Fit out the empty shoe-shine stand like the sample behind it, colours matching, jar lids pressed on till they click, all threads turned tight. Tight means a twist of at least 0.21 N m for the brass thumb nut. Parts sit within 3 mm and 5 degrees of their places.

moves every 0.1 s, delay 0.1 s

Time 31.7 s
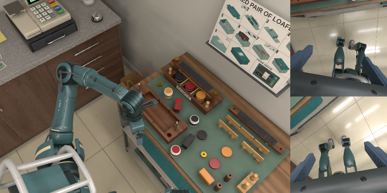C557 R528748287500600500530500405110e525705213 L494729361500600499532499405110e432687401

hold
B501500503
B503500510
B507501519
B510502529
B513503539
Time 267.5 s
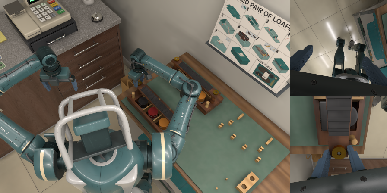C557 R494776454499600500456500410038e553727408 L410729412501600500600499502110e354687365

R500500500500445500500
R500500500500445500500
R500500500500445500500
R500500500500445500500
R500500500500445500500
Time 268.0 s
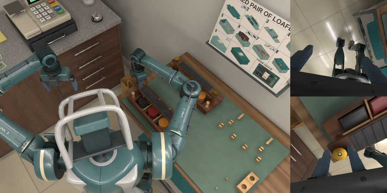C557 R494776454499600500547500412038e553728408 L410729412501600500600499502110e354687365

R500500500501445500500
R500500500501445500500
R500500500500445499500
R500500500500445499462
R500500500500445500500
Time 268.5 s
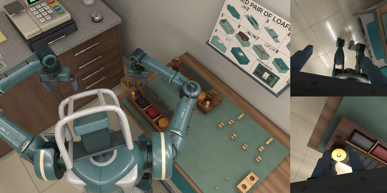C557 R494776454500600500600500496037e553729408 L410729412501600500600499502110e354687365

R500500500500448500500
R500500500500468500500
R500500500500489500500
hold
hold
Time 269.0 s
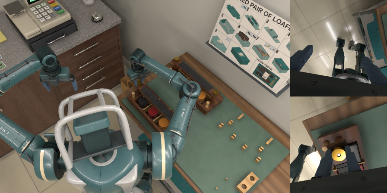C557 R493776453499600500584501554028e553729408 L410729412501600500600499502110e354687365

R501500500500523500500e500496500
R501500500500547500500
R500500500500555500500
R500500500500555500500
R500500500500555500500
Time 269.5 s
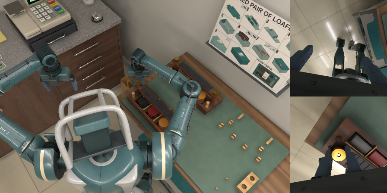C557 R494776454500600500598500480028e553728408 L410729412501600500600499502110e354687365

R499500500500555501500
R499500500500555501500
R499500500500555501500
R498500501500555501500
R498500501500555501500e498496501
